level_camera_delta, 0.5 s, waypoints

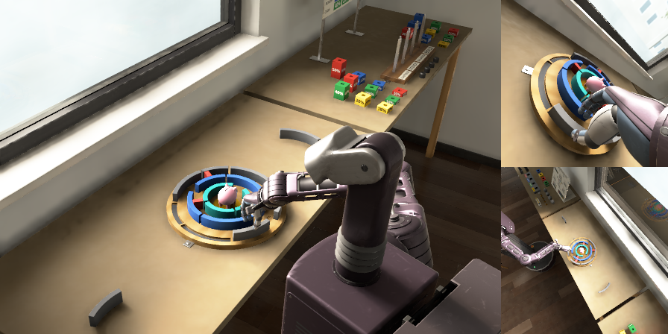R 35 979 1172, -4 100 2, -48 -3 88, 27, tips 12 19 104, 20 58 105, 6 58 105, -8 33 53, -17 30 49. Base. Camera 1847, 2 56 82, 100 -3 0

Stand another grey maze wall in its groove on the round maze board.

R351482388499477499502t500500501i500502500m499502500r499500502l500502501
